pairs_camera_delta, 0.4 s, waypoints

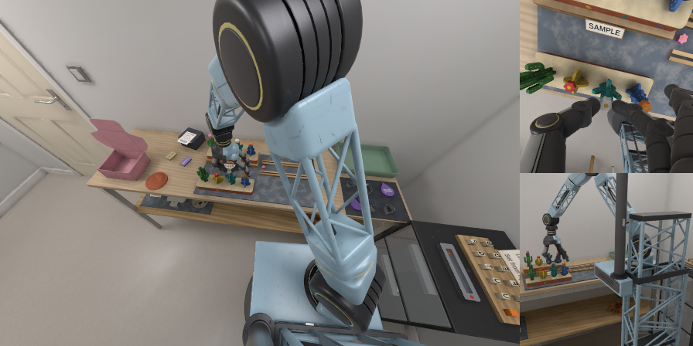R -149 -20 839, -3 59 81, 100 -2 5, 16, tips 0 -21 176, 30 95 176, 0 18 177, -30 95 176. Camera 1650, 0 -59 -81

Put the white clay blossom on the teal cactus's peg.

position x=+1 y=+5 z=+6 grip=-15 thumb thumb_x=+0 thumb_y=+7 thumb_z=-3 index index_x=+0 index_y=+0 index_z=+0 middle middle_x=+0 middle_y=-10 middle_z=-3 ring ring_x=+0 ring_y=+1 ring_z=-1
